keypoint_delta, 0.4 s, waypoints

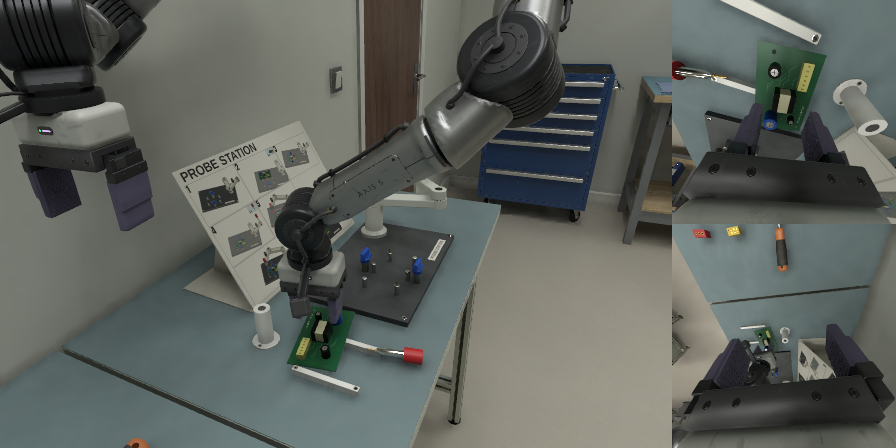R -256 177 421, 0 100 0, -93 0 37, 94. L -48 448 595, 5 99 9, -96 3 28, 50. Base. Camera 523, -2 44 90, 100 4 0

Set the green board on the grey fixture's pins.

R500500500 L501543498504499514504499513 B500500500
